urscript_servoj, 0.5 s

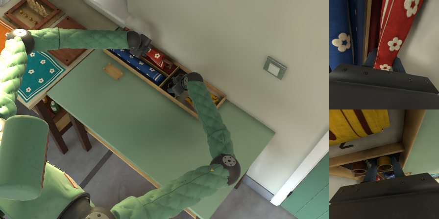R joints 70 21 -93 73 99 -49 -48, 873 88 23, 0 56 -83, -100 0 0, 39. L joints 69 45 -89 82 55 -52 -41, 956 326 33, 47 -1 -88, 88 0 47, 40. Torso joints 735. Base. Camera 16 -562 1809, 36 30 -88, 64 -77 0
servoj([1.2158, 0.3663, -1.6176, 1.2756, 1.7353, -0.8504, -0.8331]) # right
rq_move(164) # right
servoj([1.1972, 0.7797, -1.5576, 1.4239, 0.9571, -0.9152, -0.7214]) # left
rq_move(163) # left
set_torso([0.735])
set_base([0.000, 0.000, 0.0000])

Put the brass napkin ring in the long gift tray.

servoj([1.2162, 0.3650, -1.6177, 1.2750, 1.7356, -0.8518, -0.8319]) # right
rq_move(129) # right
set_base([0.000, 0.000, 0.0001])
